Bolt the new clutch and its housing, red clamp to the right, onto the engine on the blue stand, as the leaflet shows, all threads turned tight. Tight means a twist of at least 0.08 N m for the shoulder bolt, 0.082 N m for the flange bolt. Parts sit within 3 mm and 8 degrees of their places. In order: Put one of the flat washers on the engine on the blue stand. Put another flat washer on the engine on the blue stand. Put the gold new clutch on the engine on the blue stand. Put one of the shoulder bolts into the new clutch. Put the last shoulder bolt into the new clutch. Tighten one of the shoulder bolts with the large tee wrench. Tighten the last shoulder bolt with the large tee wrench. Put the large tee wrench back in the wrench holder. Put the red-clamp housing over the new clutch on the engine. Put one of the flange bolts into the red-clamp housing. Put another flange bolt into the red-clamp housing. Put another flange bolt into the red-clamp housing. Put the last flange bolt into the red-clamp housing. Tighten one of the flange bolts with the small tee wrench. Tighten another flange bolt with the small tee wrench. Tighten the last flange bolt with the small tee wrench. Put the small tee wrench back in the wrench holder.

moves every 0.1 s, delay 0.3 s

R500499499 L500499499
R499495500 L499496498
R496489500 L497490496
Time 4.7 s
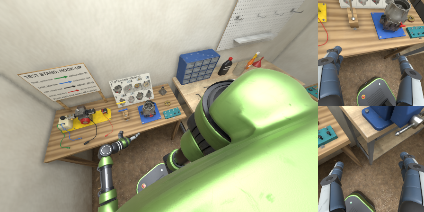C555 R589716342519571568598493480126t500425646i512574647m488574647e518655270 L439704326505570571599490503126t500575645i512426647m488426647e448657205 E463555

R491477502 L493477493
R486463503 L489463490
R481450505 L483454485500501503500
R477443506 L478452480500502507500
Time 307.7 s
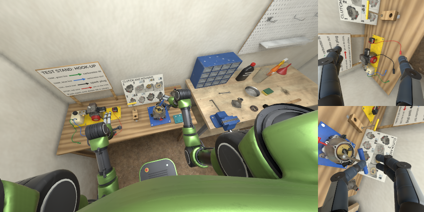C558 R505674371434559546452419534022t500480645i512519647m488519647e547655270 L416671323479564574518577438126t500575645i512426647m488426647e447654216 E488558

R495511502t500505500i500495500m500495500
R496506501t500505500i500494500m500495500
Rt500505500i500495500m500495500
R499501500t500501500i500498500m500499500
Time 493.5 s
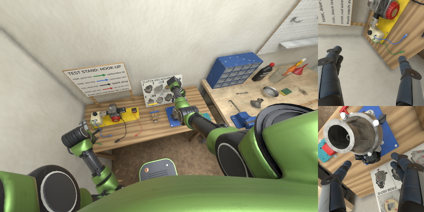C558 R545706392506600492405508529108t500437648i512561649m488561649e539633318 L383671310453565560539576449126t500575645i512426647m488426647e451655222 E488558

R499495498505500500500t500509500i500490500m500491500
R496489497513500500500t500512500i500488500m500488500
R491475495521500501500i500489500m500489500
R484459493525500502500t500510499i500490499m500489499
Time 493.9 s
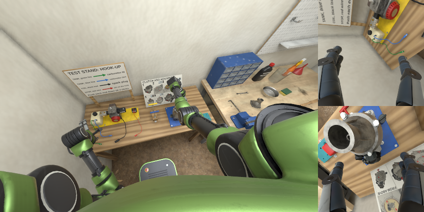C558 R545706392506600492405508529126t500425646i512574647m488574647e539633318 L383671310453565560539576449126t500575645i512426647m488426647e451655222 E488558

R480444492526500503500t500510500i500489500m500489500
R476436491526500503500t500511500i500489500m500489500
R475434492526500505500t500511500i500488500m500488500
R474436492526501506500t500511500i500488500m500488500
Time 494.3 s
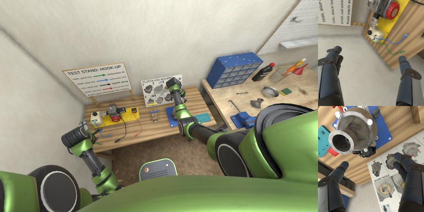C558 R541697392505599516405500530102t500439646i512558647m488558647e540642305 L383671310453565560539576449126t500575645i512426647m488426647e451655222 E488558

R475443493525505510500t500511500i500488500m500488500
R475454493524510515500t500511500i500488500m500488500
R475469493523516522500t500511500i500488500m500488500
R475483493523520529500t500512500i500488500m500488500
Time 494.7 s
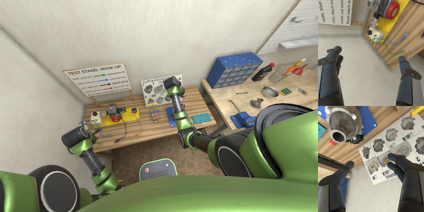C558 R533675390500589545405485528074t500453646i512544647m488544647e540649292 L383671310453565560539576449126t500575645i512426647m488426647e451655222 E488558

R475493493522523535500t500512500i500488500m500488500
R475498493521523539500t500513500i500488500m500488500
R475501493520522542500t500504499i500497499m500497499
R475502493518520543500t500513496i500490497m500490497
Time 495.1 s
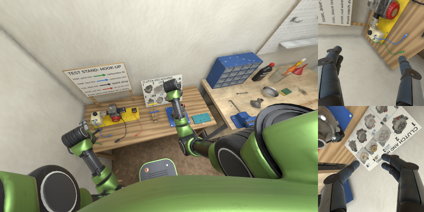C558 R524665389489572568420453537047t500466646i512530647m488530647e541652284 L383671310453565560539576449126t500575645i512426647m488426647e451655222 E488558

R474507493515517541500t500503499i500498499m500498499
R472513493511513537500t500511497i500492498m500492498
R468524493505509529500t500499502i500501502m500501502
R463536493499505519500t500504499i500497500m500497500
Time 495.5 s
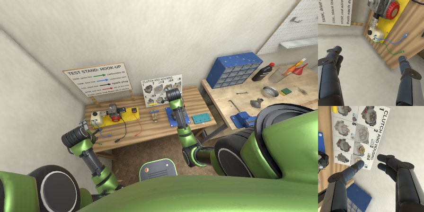C558 R514665387480544588468413536023t500480644i512519645m488519645e546655268 L383671310453565560539576449126t500575645i512426647m488426647e451655222 E488558

R459546493493502510500t500496502i500503502m500503502
R457552492490501503500m500501501
R456554492486500498500i500502501
R455555492483499495500m500501500
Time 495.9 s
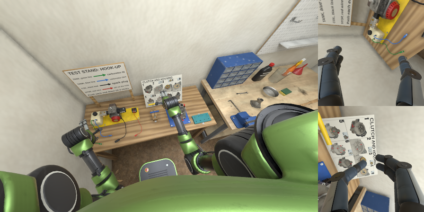C558 R503673386478536591494407535019t500482644i512518646m488518646e547656263 L383671310453565560539576449126t500575645i512426647m488426647e451655223 E488558

R459550493479499492500
R466541495477499490500
R477526496481500491500
R488513498488500494500
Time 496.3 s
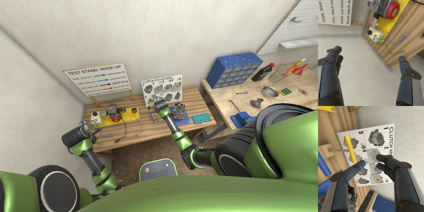C558 R486695383480553582492415553024t500479645i512520647m488520647e541654272 L383671310453565560539576449126t500575645i512426647m488426647e451655222 E488558

hold
hold
R501499498
hold
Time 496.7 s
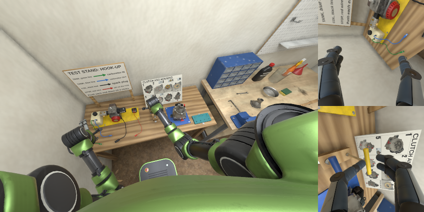C558 R481702382485568572485426566024t500479645i512520647m488520647e535652281 L383671310453565560539576449126t500575645i512426647m488426647e452655222 E488558

hold
R501503502
R501507504500499500500
R501512506
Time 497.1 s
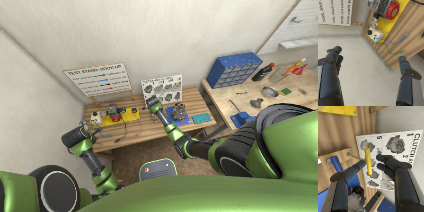C558 R481702382485568572485427566024t500479645i512520647m488520647e534652281 L383671310453565560539576449126t500575645i512426647m488426647e451655222 E488558

R501514508
R500513508
R500510507
R500506505
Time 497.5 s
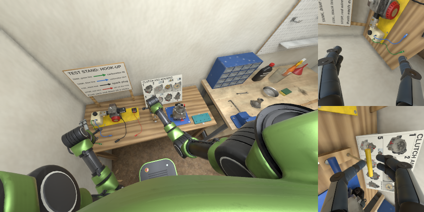C558 R481705384484568571485427566024t500479645i512520647m488520647e533651283 L383671310453565560539576449126t500575645i512426647m488426647e451655222 E488558

hold
hold
Rt500504500i500495500m500496500
Rt500505500m500495500
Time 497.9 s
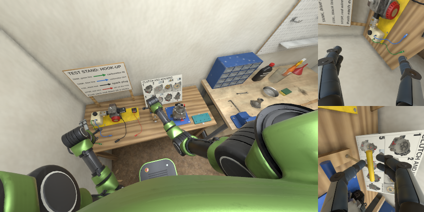C558 R480708386484568571484427566024t500479645i512520647m488520647e532650285 L383671310453565560539576449126t500575645i512426647m488426647e451655222 E488558

Rt500505500i500494500m500495500
Rt500505500i500494500m500495500
Rt500505500i500494500m500495500
Rt500505500i500494500m500495500
Rt500501500i500498499m500499500
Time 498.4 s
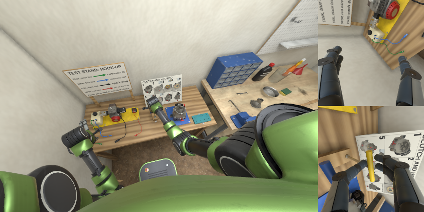C558 R480708386484568571485427566016t500483646i512515647m488516647e532650285 L383671310453565560539576449126t500575645i512426647m488426647e451655222 E488558

Rt500511495i500490496m500492497
Rt500521488i500482491m500484492
Rt500528483i500477488m500478489
Rt500526485
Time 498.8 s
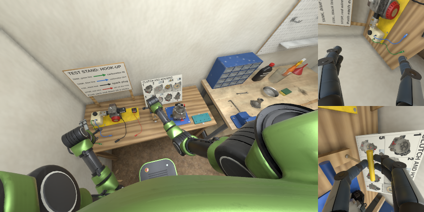C558 R480708386484568571485427566011t500485646i512513648m488513647e532650285 L383671310453565560539576449126t500575645i512426647m488426647e451655222 E488558

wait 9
R500496499
R500491499
R501484499
R501477499
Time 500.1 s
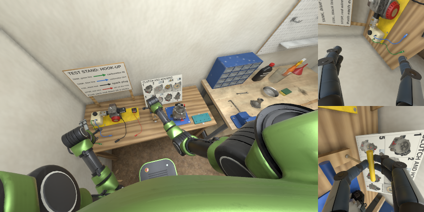C558 R480708386484568571485427566008t500488644i512512647m488512646e532650285 L383671310453565560539576449126t500575645i512426647m488426647e451655222 E488558

R501471499
R501468499
R501471499
R501478499
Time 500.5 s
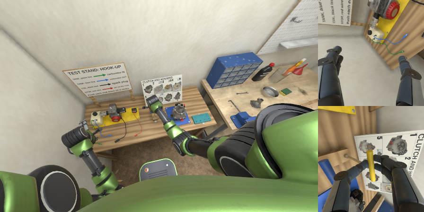C558 R480704386484568572485427566008t500488644i512512647m488512646e533650284 L383671310453565560539576449126t500575645i512426647m488426647e451655222 E488558

R501486499
hold
hold
hold
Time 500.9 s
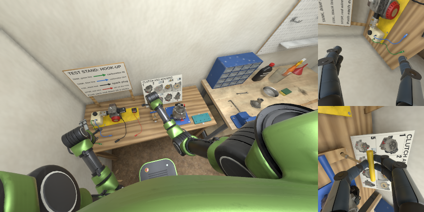C558 R480695386484568571485427566008t500488644i512512647m488512646e533650285 L383671310453565560539576449126t500575645i512426647m488426647e451655222 E488558

R500495499
R500489499501500501500
R500477499
R501467499502500502500
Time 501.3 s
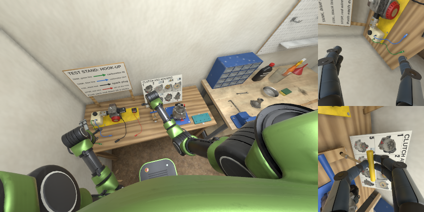C558 R481693386484568571485427566008t500488644i512512647m488512646e532650285 L383671310453565560539576449126t500575645i512426647m488426647e451655222 E488558

R501458499503500502500
R501453499504500502500
R501451499504500502500
R501451499504500502500
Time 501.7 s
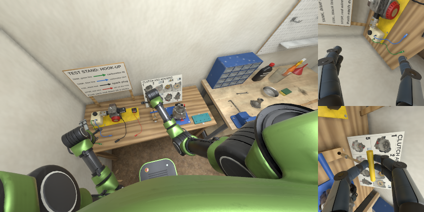C558 R480684386483567573486425565008t500488644i512512647m488512646e533650285 L383671310453565560539576449126t500575645i512426647m488426647e451655222 E488558

R501459499
R501469499502500501500
R500482499t500524487i500477489m500478489
R501491499501500500500
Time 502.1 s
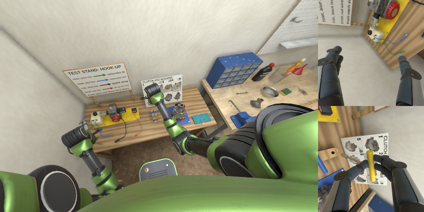C558 R480669386481563575487423562007t500488644i512512647m488512646e532650286 L383671310453565560539576449126t500575645i512426647m488426647e451655222 E488558

hold
R501499499
hold
hold
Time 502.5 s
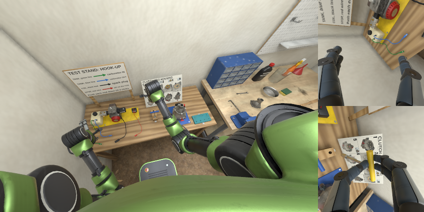C558 R480663386481562576488422561008t500487644i512512647m488512646e531649287 L383671310453565560539576449126t500575645i512426647m488426647e451655222 E488558

B496499500
B485495500
B470490500
B457485500
B451483500
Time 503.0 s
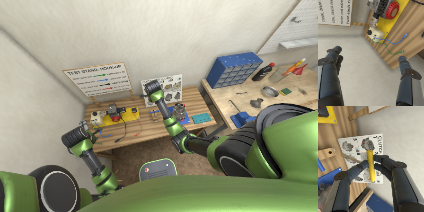C558 R481664386481562576488422561008t500487644i512512647m488512646e531649287 L384671310453565560539576449126t500575645i512426647m488426647e452655222 E488558

B452483501
B459486501
B472491500
B488496500
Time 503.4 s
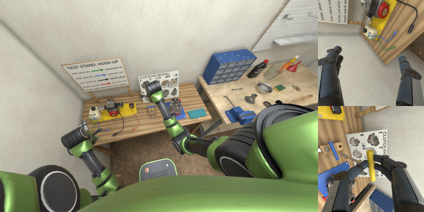C558 R481663385481562576488421561008t500487644i512512647m488512646e530650288 L384671309453564561539576449126t500575645i512426647m488426647e451654224 E488558

hold
hold
hold
hold
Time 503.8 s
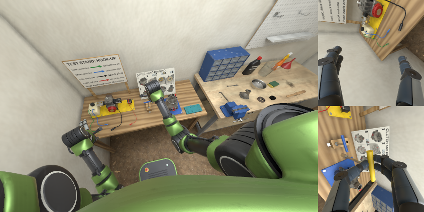C558 R480663388481562576488421561008t500488644i512512647m488512646e530649290 L383671312453564561539577449126t500575645i512426647m488426647e450655225 E488558

hold
hold
hold
hold
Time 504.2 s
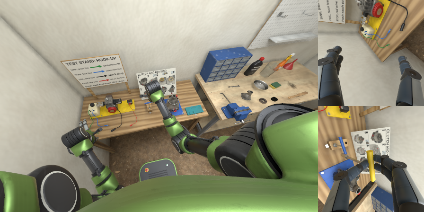C558 R481664385481562576488422561008t500488644i512512647m488512646e532649286 L384671309453565560539576449126t500575645i512426647m488426647e452655221 E488558

hold
hold
hold
hold
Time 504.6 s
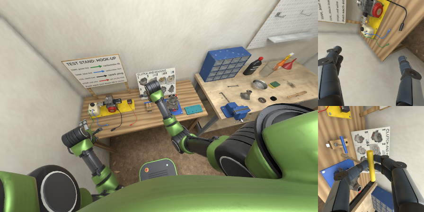C558 R480664386481562576488422561008t500488644i512512647m488512646e531649287 L383671310453565560539576449126t500575645i512426647m488426647e451655222 E488558

R507498503
R512499511500499500500 L501499499
R523499524499499500500
R532500534497498499500
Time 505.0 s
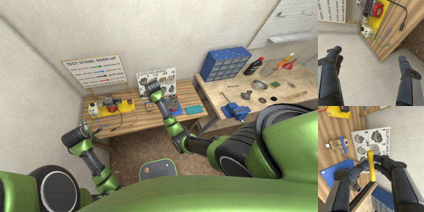C558 R480663386481562576488422561008t500488644i512512647m488512646e531649287 L383671310453565560539576449126t500575645i512426647m488426647e451655222 E488558

R540499542496498498500
R544499545495498496500
R545500546494497495500
R545501546493497495500
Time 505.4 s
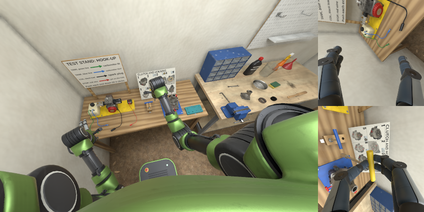C558 R488664395480564575486423562008t500488644i512512647m488512646e532648291 L383671310453565560539576449126t500575645i512426647m488426647e451655222 E488558

R545504546491497494500
R544505546489498494500
R543507545486498493500
R539508541484498493500
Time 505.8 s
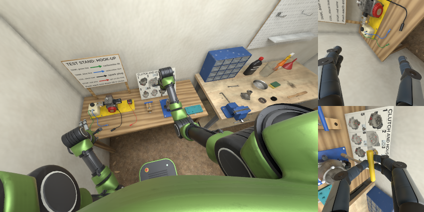C558 R503664411481570569480429567008t500487644i512512647m488512646e534642304 L383671310453565560539576449126t500575645i512426647m488426647e451655222 E488558

R531510531481498494500
R521512519480499495500
R512511507485499496500
R505509500
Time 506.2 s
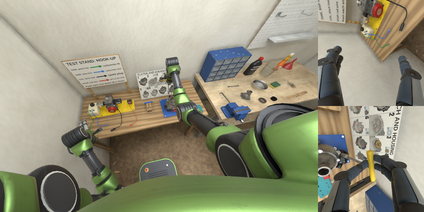C558 R517668426485582556473443577008t500487644i512512647m488512646e536629322 L383671310453565560539576449126t500575645i512426647m488426647e451655222 E488558

R502506497497500499500
hold
R500499498
hold
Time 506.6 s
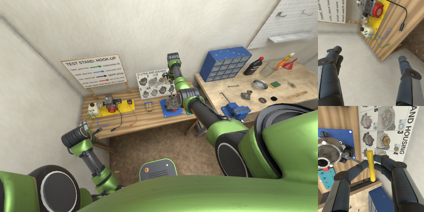C558 R521672429488590541470457585008t500487644i512512647m488512646e536614334 L383671310453565560539576449126t500575645i512426647m488426647e451655221 E488558

Rt500523488i500477488m500477488
hold
hold
hold
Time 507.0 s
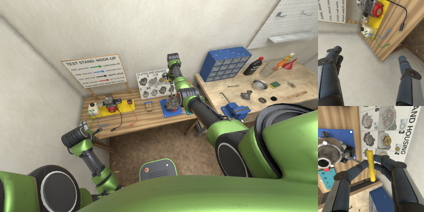C558 R521673429488590541470457585008t500487644i512512647m488512646e536613335 L383671310453565560539576449126t500575645i512426647m488426647e451655222 E488558

R500498497
hold
hold
hold
R500501500499500500500
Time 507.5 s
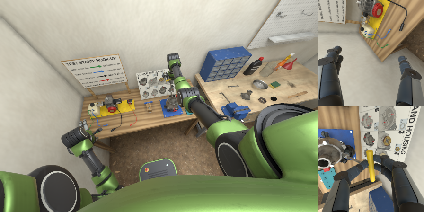C558 R521673429488590541470457585008t500487644i512511646m488512646e536613335 L383671310453565560539576449126t500575645i512426647m488426647e451655222 E488558

R500503502
R501503501499500499500
R501502500
R501500498
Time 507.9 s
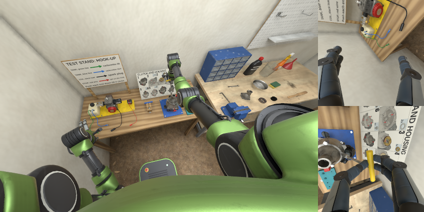C558 R521673429488591541470458586008t500487644i512511646m488512646e536613335 L383671310453565560539576449126t500575645i512426647m488426647e451655222 E488558

R500499497500500500500
R501498495
R502497494
R502497494
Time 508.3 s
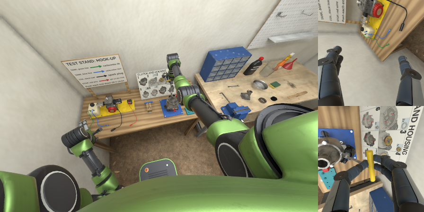C558 R521674429489591540470459586008t500487644i512511646m488512646e536611337 L383671310453565560539576449126t500575645i512426647m488426647e451655222 E488558

R502497495
R502497495
R502497495
R502498495499497501500
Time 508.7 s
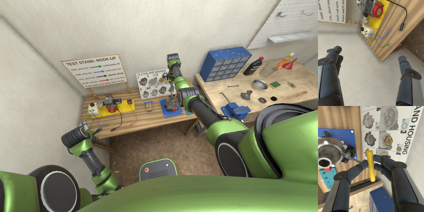C558 R521674428489591540470459586008t500487645i512511646m488512646e536613335 L383671310453565560539576449126t500575645i512426647m488426647e451655222 E488558

R502499497499495501500
R499500498500500499500
R498500498502507497500
R500498491506505500500
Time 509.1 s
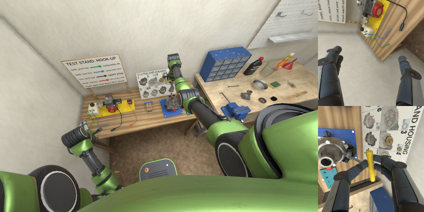C558 R522673427488591539469459586008t500487645i512511646m488511646e537614334 L383671310453565560539576449126t500575645i512426647m488426647e451655222 E488558

R506495482510498504500
R510494475514497506500
R511494472517501506500
R511496472518502507500
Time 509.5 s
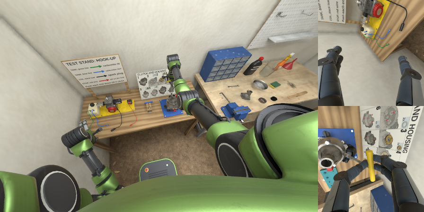C558 R522673426490590543471456585008t500487645i512511646m488511646e537616333 L383671310453565560539576449126t500575645i512426647m488426647e451655221 E488558

R511497473517500507500
R509498475516499506500
R507500479515499505500
R504501487511500504500
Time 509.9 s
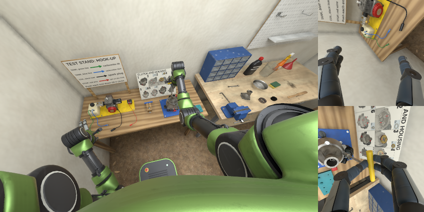C558 R525672418483579559475439575008t500487645i512511646m488511646e541634317 L383671310453565560539576449126t500575645i512426647m488426647e451655222 E488558

R501500495
hold
R499499501
hold
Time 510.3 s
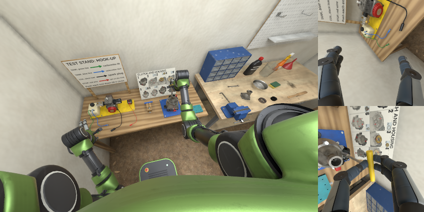C558 R527671412478568570478426564008t500487645i512511646m488511646e544644302 L383671310453565560539576449126t500575645i512426647m488426647e451655222 E488558

hold
hold
hold
R499499499501509500500
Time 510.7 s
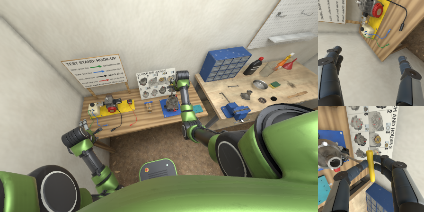C558 R527672413478567571478426563008t500487645i512511646m488511646e544645301 L383671310453565560539576449126t500575645i512426647m488426647e451655222 E488558

R498499500501519500500
R496500501501530500500
R496500503500538500500
R496500504500547500500
R496500506500555500500
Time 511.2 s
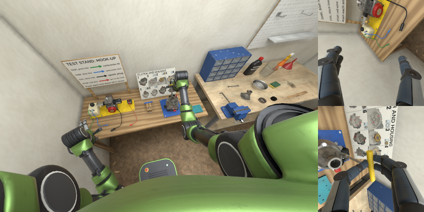C558 R526672413484567573484425565008t500487645i512511646m488511646e543645301 L383671310453565560539576449126t500575645i512426647m488426647e451655222 E488558

R498500507501562500500
R499500508501566500500
R501500508501566500500
R502500507500564500500t500521491i500481491m500481491
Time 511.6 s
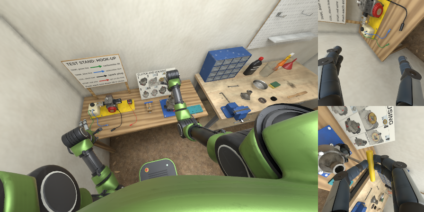C558 R526672415528567569523425562007t500487645i512511646m488512646e535640308 L383671310453565560539576449126t500575645i512426647m488426647e451655222 E488558

R504499505500551500500t500509497i500492497m500492497
R503499502500535500500t500499500i500501500m500501500
R503499499500518500500t500498500i500502500m500502500
Rt500497500i500502500m500502500
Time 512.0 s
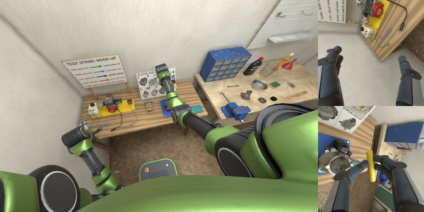C558 R527672418566566537557425534008t500487645i512511646m488512646e528628321 L383671310453565560539576449126t500575645i512426647m488426647e451655222 E488558

R502498497501502501500t500496500i500503500m500503500
hold
R500498498i500504500
R498497499500500500500m500502500
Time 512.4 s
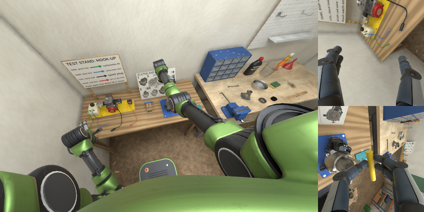C558 R528672417574566514564425515014t500484645i512514647m488515646e526617330 L383671310453565560539576449126t500575645i512426647m488426647e451655222 E488558

R495492498500499499500t500499500m500502500
R493486497500497499500
R493478495501491498500i500501500
R495472493502483497500
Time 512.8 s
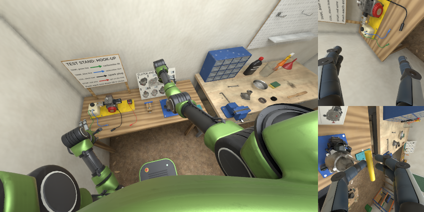C558 R528671417574566514565425514019t500481645i512518647m488517646e525617330 L383671310453565560539576449126t500575645i512426647m488426647e451655222 E488558

R497475491502470496500t500499500
R500482488502456497500
R502491485501444497500
R505496484501436498500
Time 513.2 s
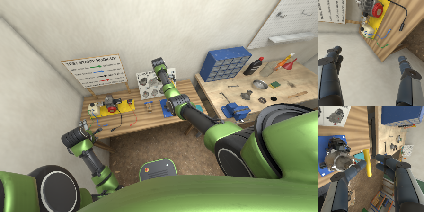C558 R525664416572564525561423521021t500481645i512519647m488519647e525624323 L383671310453565560539576449126t500575645i512426647m488426647e451655222 E488558

R508499484501432499500
R511500486501431499500
R513500488501431500500
R514500491502431500500
